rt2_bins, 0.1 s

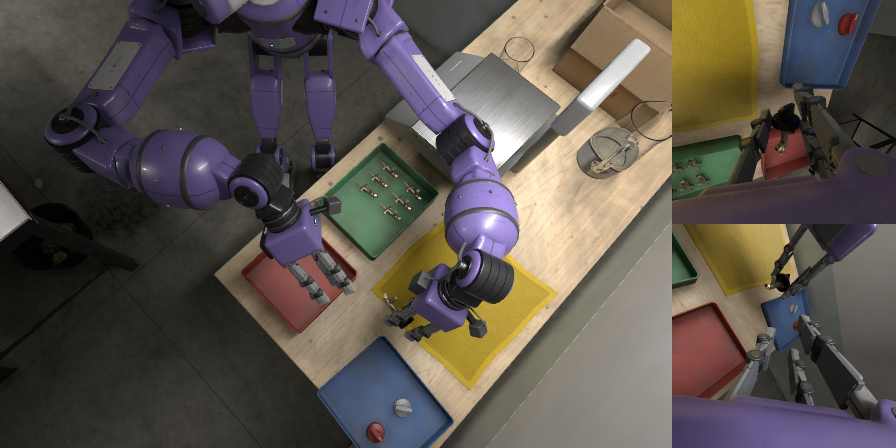R 683 142 253, 53 48 -70, 78 4 62, 27. L 736 295 155, 19 -34 -92, 83 -45 33, 37. Camera 797 140 1029, -28 1 -96, -1 100 1

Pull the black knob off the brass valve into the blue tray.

0 132 132 129 128 127 127 201 129 127 131 122 132 140 200
